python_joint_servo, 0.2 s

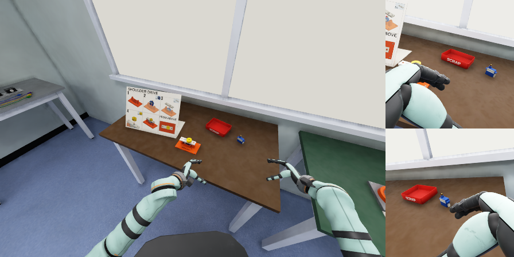R joints -22 29 20 117 82 -54 44, 358 -369 152, 41 71 -57, 87 -50 0, 81, tips 13 -10 103, 18 89 104, 3 89 105. L joints 9 12 -43 115 20 -57 93, 370 -70 153, 8 -81 -57, -100 -9 0, 81, tips 13 10 103, 18 -89 104, 3 -89 105. Torso joints 388. Base. Camera 79 -9 676, 74 -5 -68, -7 -100 0
right.servo_j([-0.376, 0.503, 0.341, 2.036, 1.434, -0.938, 0.777])
right.gripper.move(0.081)
right.move_thumb(0.013, -0.010, 0.103)
right.move_index(0.018, 0.089, 0.104)
right.move_middle(0.003, 0.089, 0.105)
left.servo_j([0.156, 0.214, -0.750, 2.004, 0.355, -1.003, 1.630])
left.gripper.move(0.081)
left.move_thumb(0.013, 0.010, 0.103)
left.move_index(0.018, -0.089, 0.104)
left.move_middle(0.003, -0.089, 0.105)
torso.move(0.388)
base.move(0.000, 0.000, 0.000)

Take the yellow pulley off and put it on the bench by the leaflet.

right.servo_j([-0.375, 0.503, 0.339, 2.037, 1.428, -0.939, 0.781])
left.servo_j([0.157, 0.216, -0.749, 2.003, 0.359, -1.001, 1.629])
base.move(0.034, 0.038, -0.042)
